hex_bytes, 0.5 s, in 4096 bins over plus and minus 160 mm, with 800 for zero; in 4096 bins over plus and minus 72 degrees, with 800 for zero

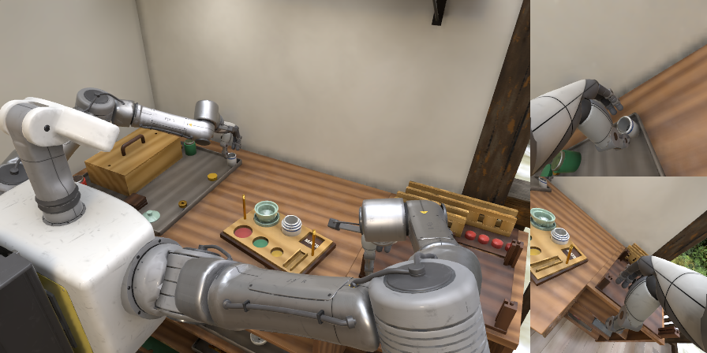R 229 690 667, 0 100 0, 41 0 91, 70, tips 12 8 134, 25 94 136, 6 94 135, -11 94 131. L -140 800 1326, 1 100 2, -42 2 -91, 49, tips 13 -19 134, 25 -84 135, 7 -84 135, -11 -44 71. Base. Camera 866, -1 57 82, 100 2 0

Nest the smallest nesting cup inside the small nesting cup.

8008008008008008005398008008008008008008008008008008008007FE8048918008008008098008008008008008008008008008007FC80D800800800
